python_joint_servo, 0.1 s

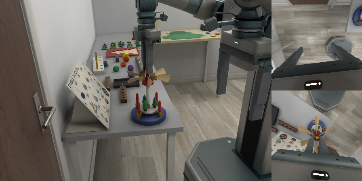R joints 111 11 -102 100 -71 79 71, 536 40 222, 0 1 -100, -24 97 0, 21. L joints 108 80 -85 125 106 -106 48, 414 441 260, 0 0 -100, 0 -100 0, 128. Torso joints 576. Base. Camera 766 892 541, -18 -89 -42, -97 22 -4
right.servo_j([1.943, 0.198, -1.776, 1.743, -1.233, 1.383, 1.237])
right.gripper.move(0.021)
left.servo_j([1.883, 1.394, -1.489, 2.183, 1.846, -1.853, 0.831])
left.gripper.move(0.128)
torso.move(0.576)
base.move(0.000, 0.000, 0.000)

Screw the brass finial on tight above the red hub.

right.servo_j([1.994, 0.181, -1.845, 1.738, -1.188, 1.324, 1.815])
right.gripper.move(0.016)
left.servo_j([1.883, 1.393, -1.489, 2.182, 1.847, -1.854, 0.831])
